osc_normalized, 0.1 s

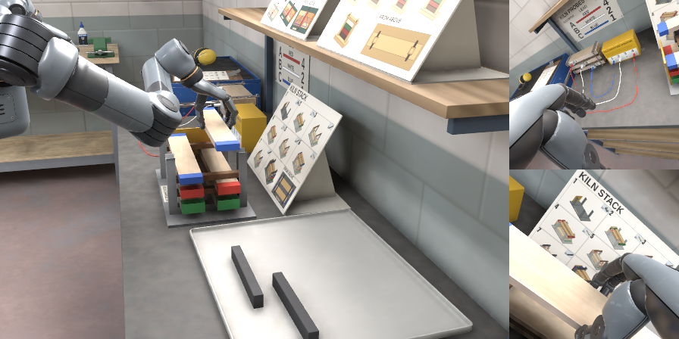R 671 -73 206, 0 -1 -100, 84 -54 0, 51, tips 17 13 124, 27 81 125, 6 82 124, -16 82 121. L 481 397 337, 0 0 -100, -100 0 0, 96, tips 17 13 122, 29 -106 123, 6 -107 125, -18 -107 121. Camera -331 -1139 625, 69 63 -36, 67 -74 0

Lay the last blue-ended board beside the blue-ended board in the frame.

[-0.005, -0.002, -0.024, 0.000, 0.000, 0.000, 0.24, 0.000, 0.000, 0.000, 0.000, 0.000, 0.000, 0.000, 0.000, 0.000, 0.000, 0.000, 0.000, 0.000, 0.000, 0.000, 0.000, 0.000, 0.000, -1.00, 0.000, 0.000, 0.000, 0.000, 0.000, 0.000, 0.000, 0.000, 0.000, 0.000, 0.000, 0.000]
